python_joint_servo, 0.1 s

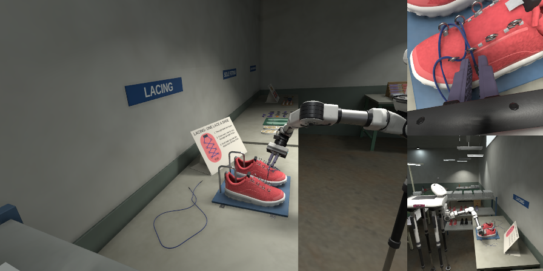R joints -15 102 121 97 109 102 14, 766 -61 91, 30 73 -61, 95 -20 22, 11. Torso joints 677. Base. Camera 659 1025 639, 40 -86 -32, -92 -39 -9
arm.servo_j([-0.269, 1.781, 2.118, 1.701, 1.903, 1.789, 0.249])
arm.gripper.move(0.011)
torso.move(0.677)
base.move(0.000, 0.000, 0.000)

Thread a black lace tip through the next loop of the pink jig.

arm.servo_j([-0.247, 1.768, 2.142, 1.673, 1.909, 1.810, 0.238])
